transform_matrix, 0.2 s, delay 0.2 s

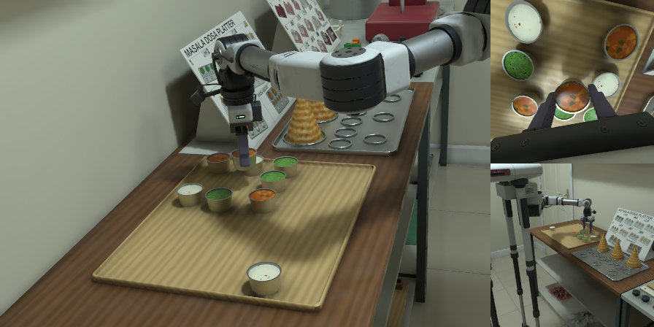R 730 63 79, 1 0 -100, 38 -92 0, 54. Base. Camera 267 1252 631, 33 -85 -41, -94 -32 -10
matrix: 0.924 0.381 0.005 0.730 0.381 -0.924 0.001 0.063 0.005 0.001 -1.000 0.079; gripper: 0.054
base: 0.000 0.000 0.000

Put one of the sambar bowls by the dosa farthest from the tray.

matrix: 0.924 0.381 0.004 0.727 0.381 -0.924 0.000 0.057 0.004 0.002 -1.000 0.081; gripper: 0.052
